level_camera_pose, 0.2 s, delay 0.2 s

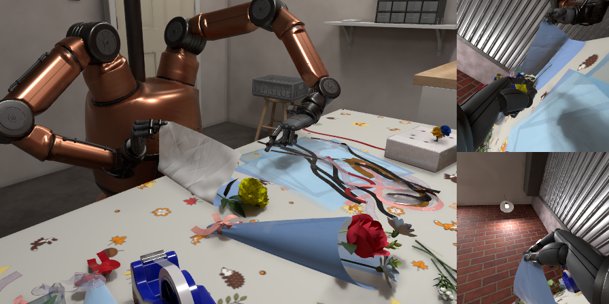R -155 269 902, 94 -30 -19, -35 -72 -60, 0, tips 11 37 105, 14 45 106, 5 37 58, -8 35 51. L 142 346 922, -25 92 -28, 63 38 68, 0, tips 27 -65 80, 24 -92 102, 4 -34 54, -9 -32 49. Camera 1148, 0 35 94, 100 -1 0
R461567476594470481465428440000t500500500i500500500m500500500r500500500 L536587481475592472563538568000t500500500i500500500m500500500r500500500

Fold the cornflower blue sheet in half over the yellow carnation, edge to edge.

R460567476593469481464428440000t502507498i501494498m500500501 L519592470482596480565527571000r500500501
